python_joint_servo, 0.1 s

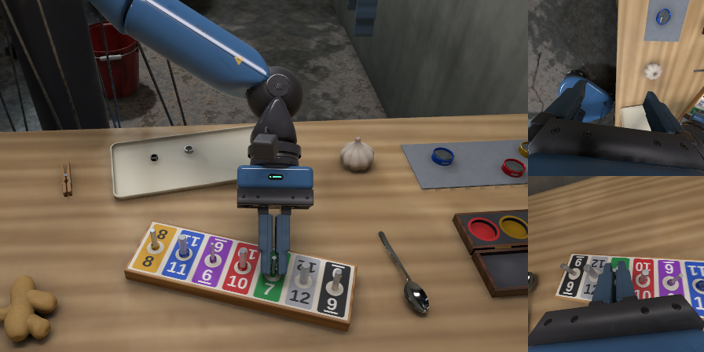R joints -8 24 45 -59 -59 -87, 640 -303 41, 43 -68 -59, -84 -54 0, 9. L joints -15 23 94 0 -111 -136, 558 90 197, 8 -2 -100, 48 -87 6, 94. Torso joints 769. Camera 805 -637 546, -35 63 -69, 85 52 4
right.servo_j([-0.138, 0.426, 0.788, -1.038, -1.023, -1.511])
right.gripper.move(0.009)
left.servo_j([-0.256, 0.396, 1.632, 0.001, -1.944, -2.380])
left.gripper.move(0.094)
torso.move(0.769)

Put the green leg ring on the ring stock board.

right.gripper.move(0.025)
